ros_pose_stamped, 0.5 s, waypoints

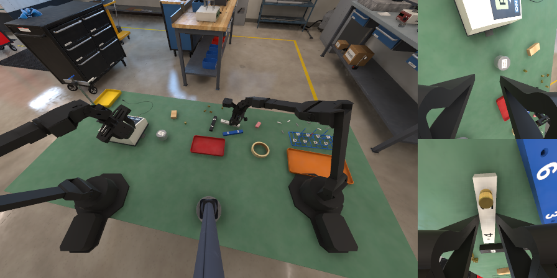R 486 -135 865, 13 34 -93, -94 35 0, 23. L 286 338 1029, 30 -17 -94, 79 -50 35, 36. Head 0 55. Camera -88 0 1508, 57 0 -82, 0 -100 0
right_pose: {position: {x: 0.4857, y: -0.1352, z: 0.8647}, orientation: {x: -0.559, y: 0.808, z: 0.104, w: 0.153}}
right_gripper: {position: 0.0232}
left_pose: {position: {x: 0.2864, y: 0.3382, z: 1.0292}, orientation: {x: 0.861, y: 0.477, z: 0.091, w: 0.152}}
left_gripper: {position: 0.0362}
head: {pan: 0.000, tilt: 0.960}

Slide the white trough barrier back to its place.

right_pose: {position: {x: 0.4888, y: -0.1376, z: 0.8649}, orientation: {x: -0.556, y: 0.810, z: 0.102, w: 0.155}}
right_gripper: {position: 0.0416}
left_pose: {position: {x: 0.2864, y: 0.3382, z: 1.0293}, orientation: {x: 0.861, y: 0.477, z: 0.090, w: 0.151}}
left_gripper: {position: 0.0359}
